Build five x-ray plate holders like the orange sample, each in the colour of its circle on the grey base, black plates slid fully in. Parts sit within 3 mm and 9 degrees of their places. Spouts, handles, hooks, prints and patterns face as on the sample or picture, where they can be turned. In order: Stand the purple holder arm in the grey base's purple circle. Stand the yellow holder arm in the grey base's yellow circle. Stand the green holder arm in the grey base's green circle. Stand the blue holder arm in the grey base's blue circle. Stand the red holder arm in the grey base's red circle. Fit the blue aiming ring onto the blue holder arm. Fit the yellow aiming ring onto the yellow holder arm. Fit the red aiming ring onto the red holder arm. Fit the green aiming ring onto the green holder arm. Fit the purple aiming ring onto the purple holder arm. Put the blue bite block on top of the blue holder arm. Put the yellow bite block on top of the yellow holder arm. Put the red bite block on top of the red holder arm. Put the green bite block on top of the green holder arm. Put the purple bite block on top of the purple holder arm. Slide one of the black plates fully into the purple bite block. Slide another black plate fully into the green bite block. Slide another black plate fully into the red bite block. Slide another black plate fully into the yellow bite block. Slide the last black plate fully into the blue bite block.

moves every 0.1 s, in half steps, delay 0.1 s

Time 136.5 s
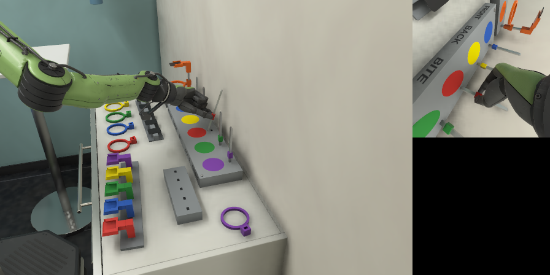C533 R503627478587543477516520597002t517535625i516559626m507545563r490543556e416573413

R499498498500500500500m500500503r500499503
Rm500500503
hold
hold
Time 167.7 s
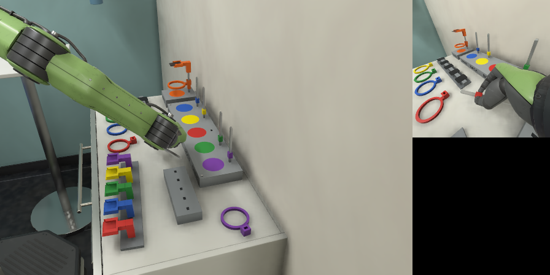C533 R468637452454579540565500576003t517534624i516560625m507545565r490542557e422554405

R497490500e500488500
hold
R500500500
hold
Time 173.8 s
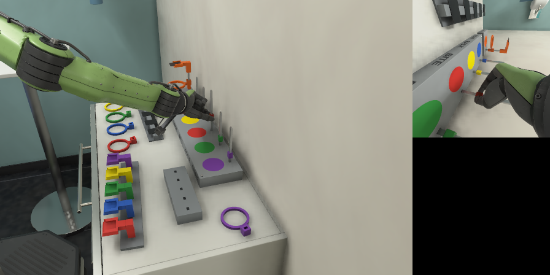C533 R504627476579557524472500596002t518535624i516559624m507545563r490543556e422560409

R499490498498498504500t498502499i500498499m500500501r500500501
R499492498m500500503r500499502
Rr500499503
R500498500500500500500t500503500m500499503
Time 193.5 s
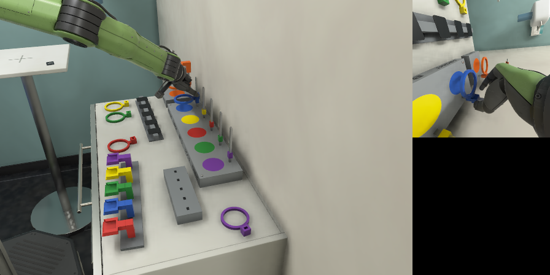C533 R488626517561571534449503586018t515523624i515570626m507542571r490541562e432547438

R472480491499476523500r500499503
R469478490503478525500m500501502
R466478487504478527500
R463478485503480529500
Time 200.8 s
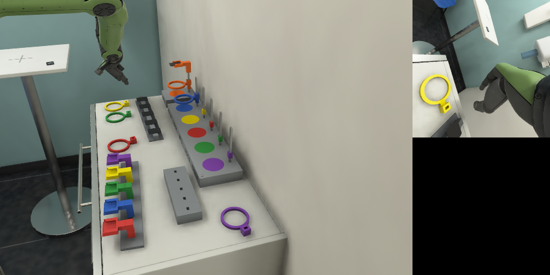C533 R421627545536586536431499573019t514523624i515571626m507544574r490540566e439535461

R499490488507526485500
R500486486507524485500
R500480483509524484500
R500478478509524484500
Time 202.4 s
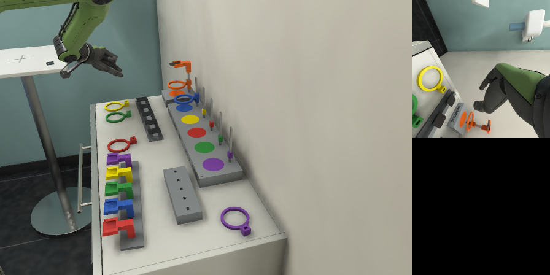C533 R423614532574564523473498596019t514523624i515571626m507544574r490540566e436530466

hold
hold
hold
hold
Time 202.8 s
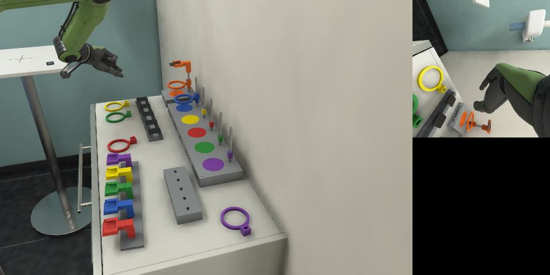C533 R423614533574564522473498596019t514523624i515571626m507544574r490540566e436529467

R499508498e500508500
R499524498e500524500
R500538500e498536504
R500550500e486526525
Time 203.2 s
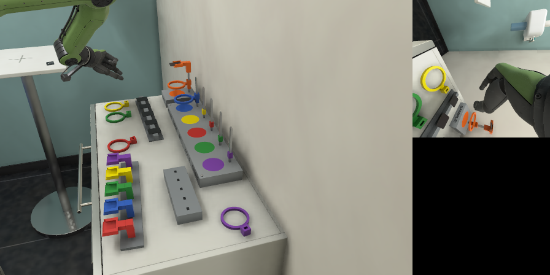C533 R423618532574564522473498596019t514523624i515571626m507544574r490540566e436532467

R500556500e476520539
R498550501e486530522
R500544500e500540503
R500540497501500502500e504544495
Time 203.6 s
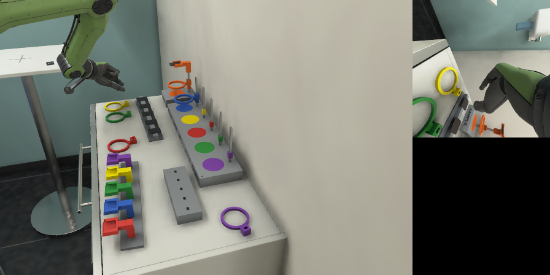C533 R423629533574564522473498596019t514523624i515571626m507544574r490540566e432538473

R500540497e504544495
R500540500e504546492
R498532501e520560469
R500518500e525556458
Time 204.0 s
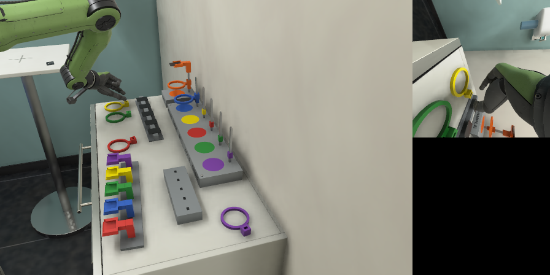C533 R423638533574564522473498596019t514523624i515571626m507544574r490540566e434551469

hold
hold
hold
hold
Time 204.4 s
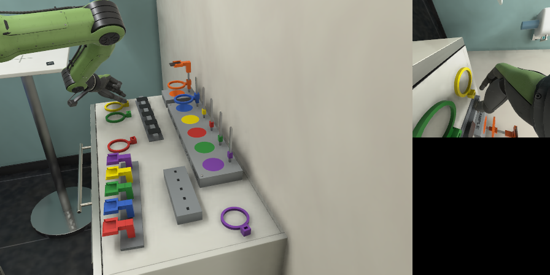C533 R423639532573564522473497596019t514523624i515571626m507544574r490540566e436555466

hold
hold
hold
hold
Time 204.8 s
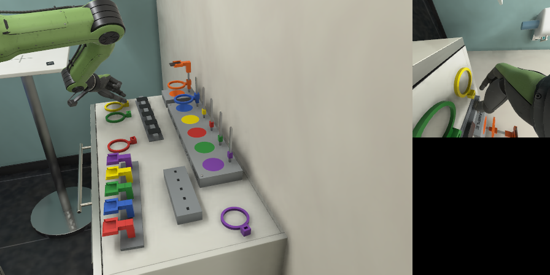C533 R423639532573564522473498596019t514523624i515571626m507544574r490540566e436554467

hold
hold
R498504501498498501500
R498510504497498502500
R501518504497498502500
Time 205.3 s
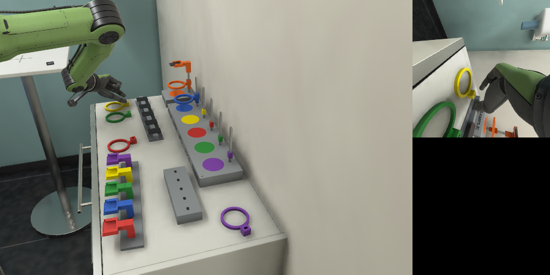C533 R423639533573564523472498596019t514523624i515571626m507544574r490540566e436554467

R503524505495498503500t501503501i500495500
R505522504t501504501i500494500
R506514501497500502500t501504500i500494499
R503508500t500506500i500494500
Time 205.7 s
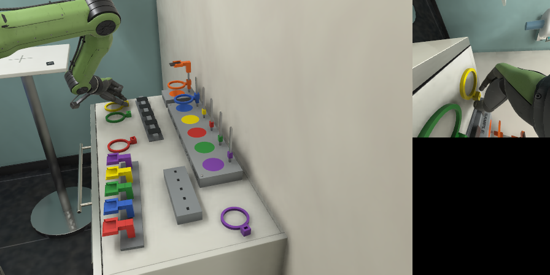C533 R424644534571567522471500596014t515526625i516566626m507544574r490540566e431550474

Rt500505500i500495500
Rt500504500i500495500
Rt500505500i501494500
Rt500504499i501496499m500500499
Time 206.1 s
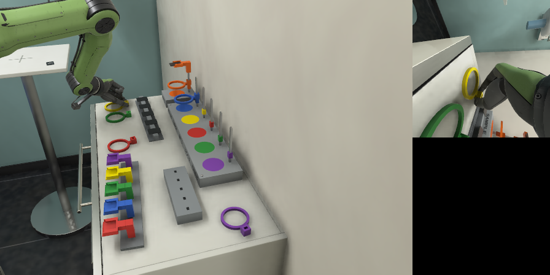C533 R424645534571567521471500596007t515530625i515561626m507544575r490540566e431550475

Rt500508497i501492497m500500497r500500498
Rt501512496i502488496r500500497
Rm500500497r500500497
Rt501512496m500500497r500500497
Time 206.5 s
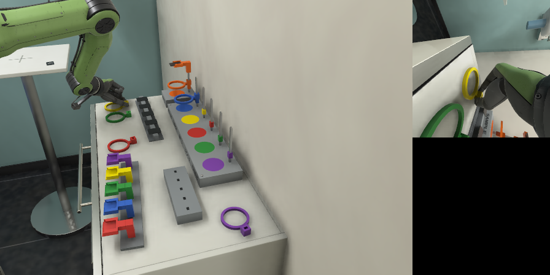C533 R424645534571567521471500596005t515531624i516560626m507544572r490540564e431550475

Rt501512497i501489496m500500497r500500497
R500498500m500500497r500500497
R500490500e502490499
R499474498m500500497r500501497e498472501
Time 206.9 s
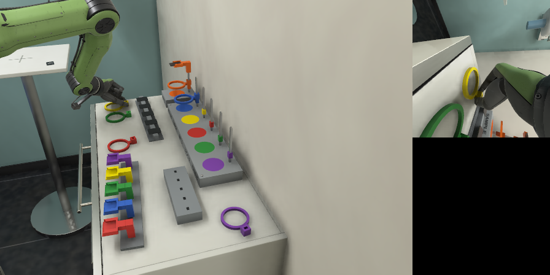C533 R424645534571567521471500596005t515531624i516559626m507544569r490540560e431550474

R497456500e502462496
R498450501m500500497r500501498e508462487
R500452500e508462490
R500462500m500501497r500501499e490452514
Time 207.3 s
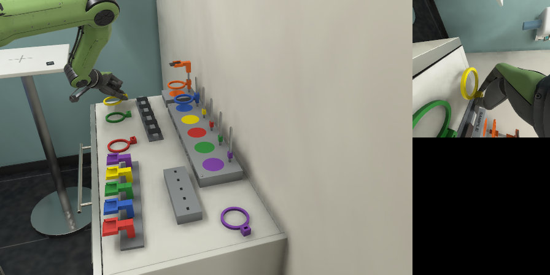C533 R424635534571567522471500596005t515532624i516560625m507544565r490542557e433542472

R500478500e487464519
R498494501e494488509
hold
hold
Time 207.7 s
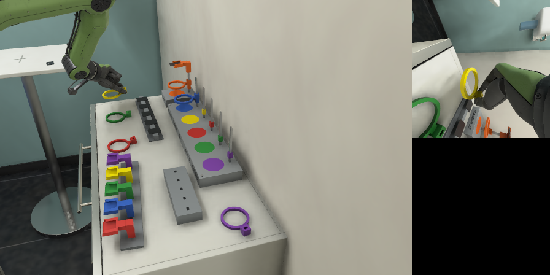C533 R424631534571567521471500596006t515532624i516560625m507545563r490542556e431537475

hold
hold
B500500496
B500500489
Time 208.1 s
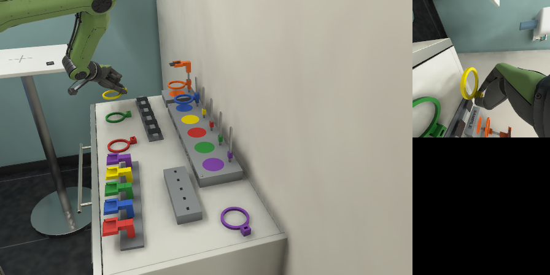C533 R424631534571567521471500596006t515532624i516560625m507545563r490542556e431537474

B500500485
B500500490
B494500497
B483500500
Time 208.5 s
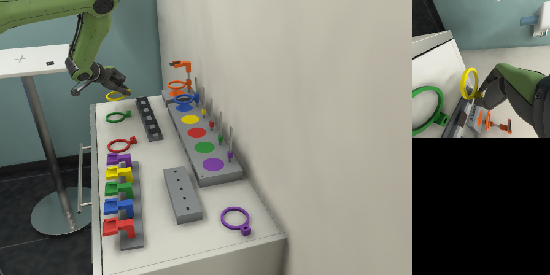C533 R429631530572567519474500597006t515532624i516560625m507545563r490542556e434537471

B470500501
B458500500
B449500500
B442500500
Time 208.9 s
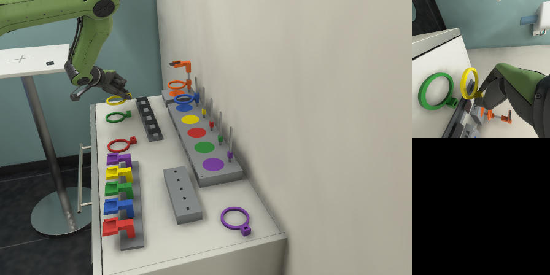C533 R431632520572567519474501597006t515532624i516560625m507545563r490542556e437537460

B438500500
B437500500
B440500500
B445500500
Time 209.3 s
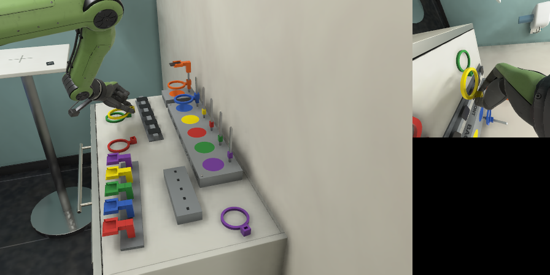C533 R440631491572567519474500597006t515532624i516560625m507545563r490542556e446537428

B452500500
B461500500
B473500500
B487500500
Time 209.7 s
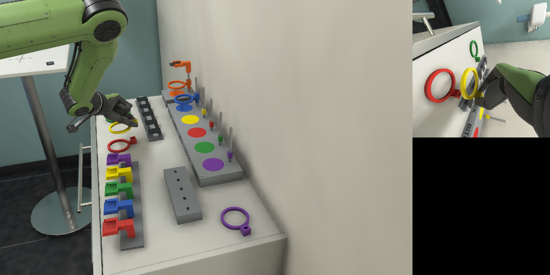C533 R445631473572567519474500597006t515532624i516560625m507545563r490542556e450537414

B497500495
B501500482
B501500471
R504500495 B500500471
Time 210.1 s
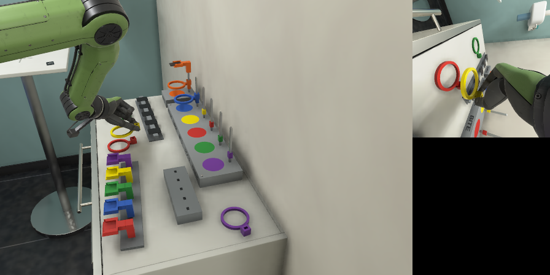C533 R448631469572567518476500597006t515532624i516560625m507545563r490542556e453537408

B499500485
R497498500
hold
hold
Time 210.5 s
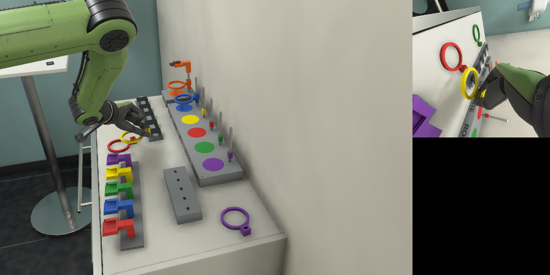C533 R456631461573567514481500598006t515532624i516560625m507545563r490542556e456537402

hold
hold
hold
hold
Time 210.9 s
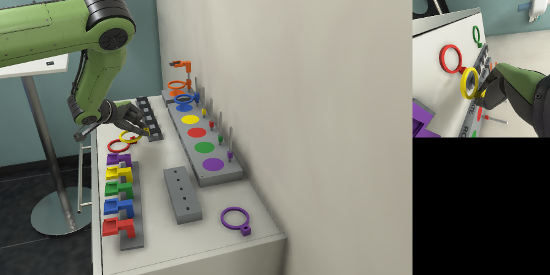C533 R455631462573567514481500598006t515532624i516560625m507545563r490542556e456537403

hold
R515490511503502498500
R533478526507504495500
R550468541510504493500
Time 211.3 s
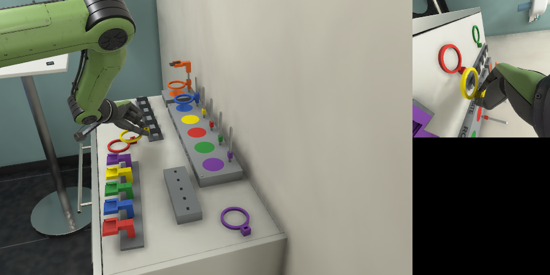C533 R456631463573566514482500598006t515532624i516560625m507545563r490542556e457537402

R560462551513506494500
R565458555513504494500
R566454556511502495500t502512496r500501499
R569454557509500499500
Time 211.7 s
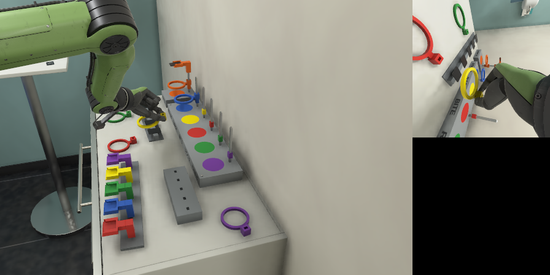C533 R469623473577562516485493599006t515532624i516560625m507545563r490542556e458537399

R569454557508498501500
R565456555505494504500
R561458553503490505500
R555462544500488507500
